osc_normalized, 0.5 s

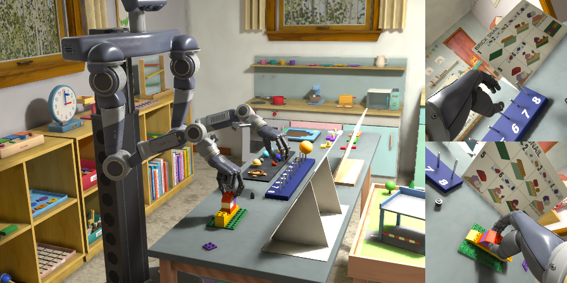R 450 -41 823, 4 -6 -100, 97 25 3, 25, tips 15 27 124, 23 67 125, 7 67 124, -10 43 56, -22 42 51. L 487 250 872, 39 -5 -92, -89 21 -39, 28, tips 15 -26 125, 23 -68 126, 6 -68 125, -10 -40 66, -22 -40 59. Base. Camera 1317 -1365 1444, -56 79 -27, 82 57 -3

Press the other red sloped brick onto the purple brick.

[-0.004, -0.004, -0.070, 0.000, 0.000, 0.000, 0.78, 0.000, 0.000, 0.000, 0.000, 0.000, 0.000, 0.000, 0.000, 0.000, 0.000, 0.000, 0.000, 0.000, 0.000, 0.000, -0.003, -0.002, 0.002, 0.000, 0.000, 0.000, 0.42, 0.000, 0.000, 0.000, 0.000, 0.000, 0.000, 0.000, 0.000, 0.000, 0.000, 0.000, 0.000, 0.000, 0.000, 0.000, 0.000, 0.000, 0.000]
